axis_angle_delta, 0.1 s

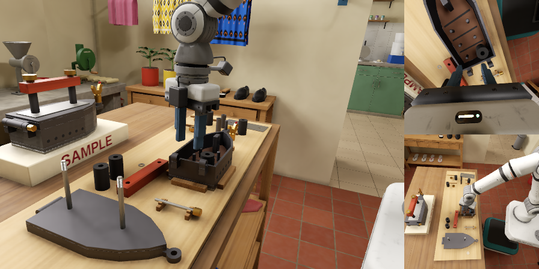R 519 123 933, 1 0 -100, -99 11 -1, 44. Camera 175 529 1139, 57 -75 -34, -78 -62 5

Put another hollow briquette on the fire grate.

position: 3.7 2.8 -0.1; rotation: 0.02 -0.03 -1.00 0.5
